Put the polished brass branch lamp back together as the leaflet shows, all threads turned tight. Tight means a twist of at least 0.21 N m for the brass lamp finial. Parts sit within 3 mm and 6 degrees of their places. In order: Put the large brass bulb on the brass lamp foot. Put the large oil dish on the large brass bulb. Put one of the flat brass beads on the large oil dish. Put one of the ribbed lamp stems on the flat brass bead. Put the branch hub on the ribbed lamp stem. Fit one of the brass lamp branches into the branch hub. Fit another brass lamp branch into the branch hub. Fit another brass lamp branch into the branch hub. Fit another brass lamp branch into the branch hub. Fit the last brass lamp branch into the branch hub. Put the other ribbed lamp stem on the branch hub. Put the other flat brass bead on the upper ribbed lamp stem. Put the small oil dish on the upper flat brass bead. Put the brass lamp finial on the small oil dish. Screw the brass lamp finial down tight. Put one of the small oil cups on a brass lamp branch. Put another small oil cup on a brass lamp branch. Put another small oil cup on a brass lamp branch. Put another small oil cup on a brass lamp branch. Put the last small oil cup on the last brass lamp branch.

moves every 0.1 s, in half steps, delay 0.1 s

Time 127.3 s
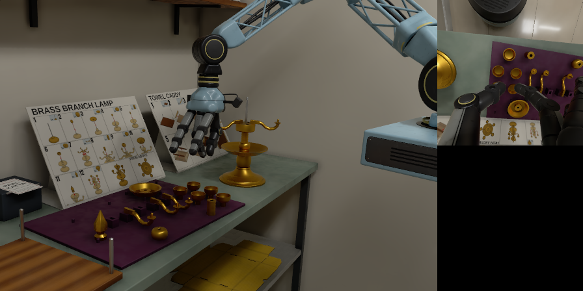C513 R490581575500600492451493413016t500479676i530625657m500519678r470624657e579452613

R415558451503510504500
R425558455503510504500
R447554469
R471548486501504504500
R490530497
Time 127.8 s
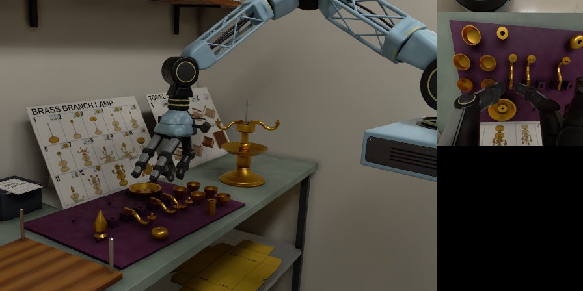C513 R472596565498600494444494417016t500479676i530625657m500519678r470624657e561463606

R498512500e497510506
Re503504506
hold
hold
hold
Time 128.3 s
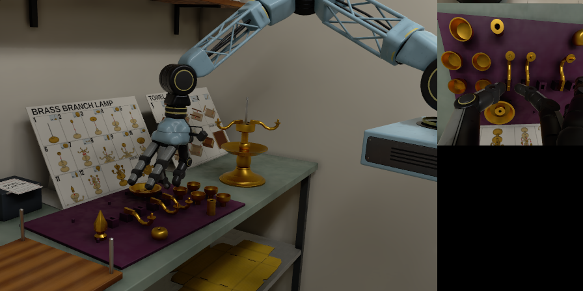C513 R471599565496600494444493417016t500479676i530625657m500519678r470624657e561464606

R498518504
R497538506
R499552506
R500548504
R502528502
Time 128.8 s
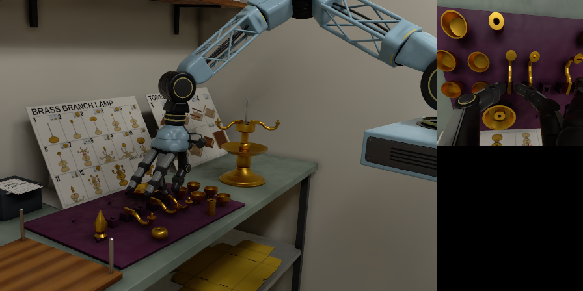C513 R471606566497600494444493417016t500479676i530625657m500519678r470624657e558469606

R500512500
hold
hold
Rt500501500m500499500
Rt500505500m500496500
hold
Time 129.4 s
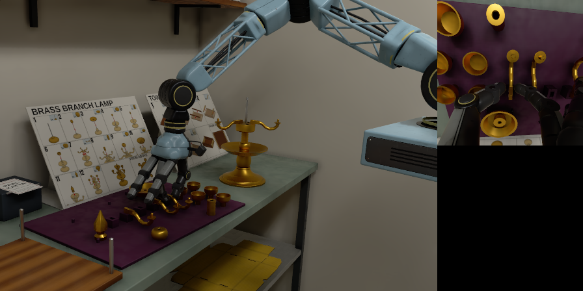C513 R471609566496600494444493417015t500480676i530625657m500518678r470624657e557470606

Rt500505500m500496500
Rt500505500m500496500
Rt500499500m500495500
Rt500504499i500499501m500494498
R500500500t500505498i500496503m500492497r500496503
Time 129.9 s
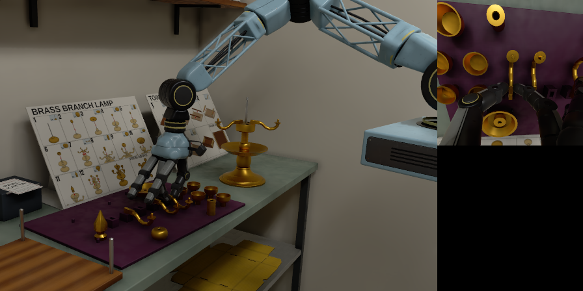C513 R471609565496600494444493417007t500484676i530625657m500515679r470624657e557469606

Rt500508498i500493506m500490496r500494505
Rt500507497i500493506m500490496r500492506
Rt500508497i500493506m500489495r500492506
Rt500508497i500492506m500487495r500492506
R500498500t500509496i500492506m500486494r500492505
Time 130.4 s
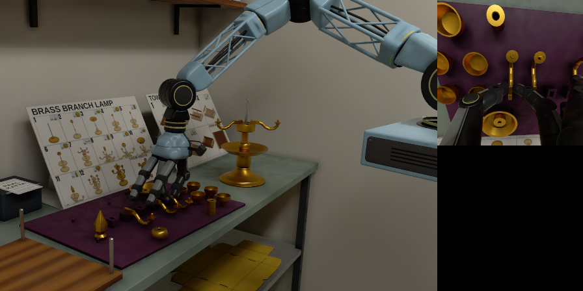C513 R471609565496600494444493417004t500486676i530616664m500513678r470615664e557469606

R500484500i500492505m500485494r500492505
R500466500t500510496i500493505r500492505
R501448504500502500500t500511496i500494504m500483493r500492505e522472505
R501440510500508500500t500510496i500494503m500485493r500492504e526468505
R503444529498526502500i500498501r500491504
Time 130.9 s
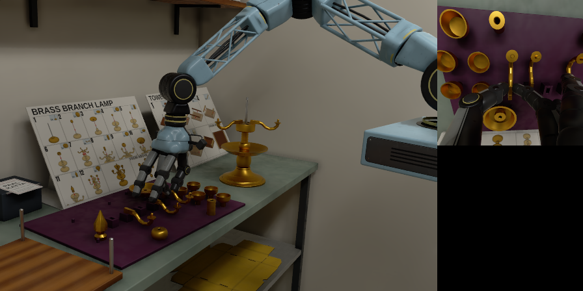C513 R471601566496600494443493418003t500487675i530605672m500513678r470603672e561464607

R504452547498544502500t500511495i500498501m500483492
R507462561498556502500t500513494i500496502m500480490r500496502
R506468563500558502500t500514494i500497501m500478490
R507472561500558502500t500515493m500477489r500501500e529464497
R506470563500558504500i500499500m500476488e529464495
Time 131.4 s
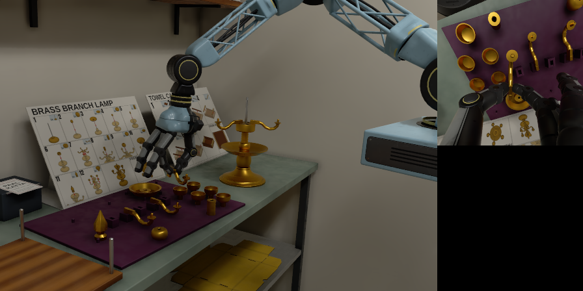C513 R472591579492600496415491448002t500487675i530599674m500512678r470595676e569454606

R506472563500558504500t500516493m500475488r500503499e525466493
R506470563502556502500t500517492m500474487r500503499e520464486
R505472561502556502500m500473486e518466484
R506472563502558502500t500518491m500472485e517466480
R509472562502558502500e515468478
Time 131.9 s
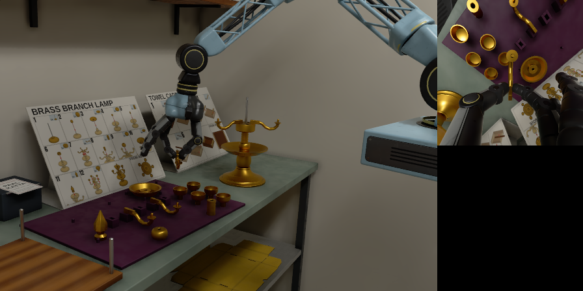C513 R474584595488599501401488496002t500487675i530599674m500512677r470600674e574445603

R511470560502558502500t500519491i500499500m500470484r500498501e511468477
R513470558504558502500t500520490i500498501m500469483e511468475
R515472558504558502500i500498501m500468482r500497501
R517472555504556502500
R521472555504556502500i500498501r500498501
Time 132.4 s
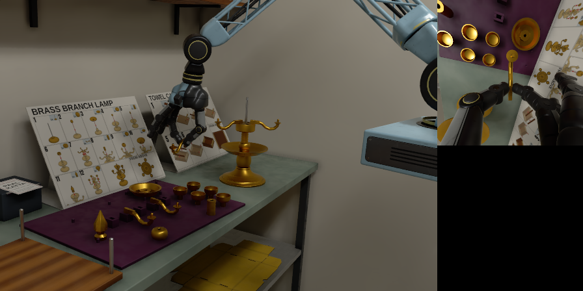C513 R477577610488599509412485546002t500487675i530597675m500512677r470597675e577438597

R526470554504558500500
R528470552504558500500
R530470550504558500500
R534472549504558500500e507482479
R537472547504558499500e506484481
